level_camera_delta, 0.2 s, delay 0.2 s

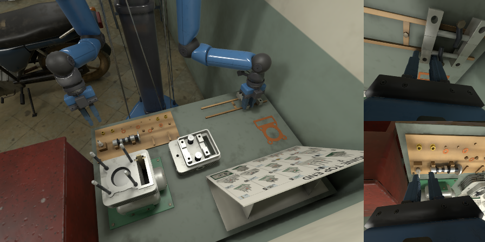R -332 595 390, 22 91 -36, 86 0 52, 21. L 315 692 541, 5 99 -13, 95 0 32, 27. Base. Camera 714, 0 84 54, 100 -1 0

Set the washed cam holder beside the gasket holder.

R500500500 L500486500500500500540 B500500500
